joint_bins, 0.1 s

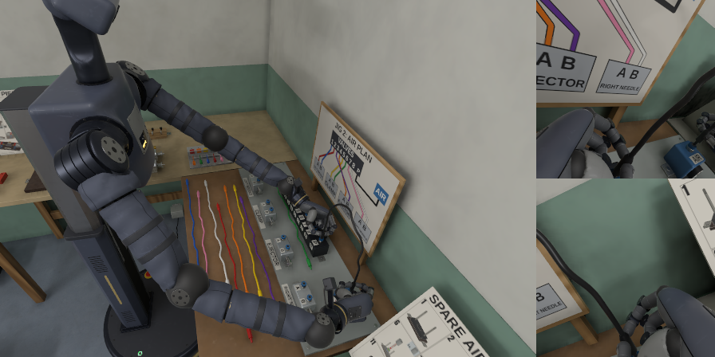R joints 29 31 2 46 96 -50 -16, 666 -391 106, 33 81 -49, 93 -35 6, 1, tips 19 35 106, 19 57 108, 7 45 63, -10 43 56, -22 42 51. L joints 53 -12 -66 23 129 -19 -19, 648 -209 96, -11 -87 -48, -99 13 0, 0, tips 18 -35 106, 19 -55 108, 7 -45 63, -10 -43 56, -22 -42 51. Torso joints 787. Base. Camera 304 -762 843, 19 75 -63, 98 -21 4

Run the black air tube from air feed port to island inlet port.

130 127 129 124 129 127 124 0 128 128 128 128 128 128 128 128 128 128 128 128 128 128 128 128 128 128 127 128 128 127 0 128 128 128 128 128 128 128 128 128 128 128 128 128 128 128 128 128 128 128
